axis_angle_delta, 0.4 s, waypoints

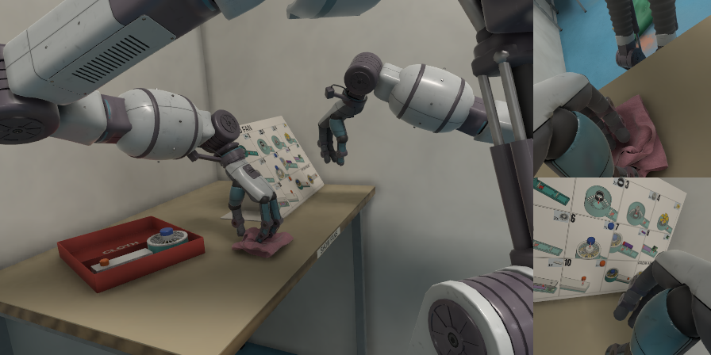R 613 -36 160, 1 0 -100, 99 17 1, 32, tips 22 32 153, 30 84 155, 6 84 154. L 455 245 36, 11 12 -99, 63 76 16, 33, tips 21 -32 153, 30 -85 154, 6 -85 154. Base. Camera -432 378 358, 96 -20 -21, -22 -97 -8

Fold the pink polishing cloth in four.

right position: 0.0 0.0 0.0; thumb: 0.0 0.0 0.0; index: 0.0 0.0 0.0; middle: 0.0 0.0 0.0
left position: 0.7 1.1 0.0; rotation: 0.80 -0.59 0.00 5.2; gripper: 3.3; thumb: 0.0 0.0 0.0; middle: 0.0 0.0 0.0
base: 0.0 0.0 0.0
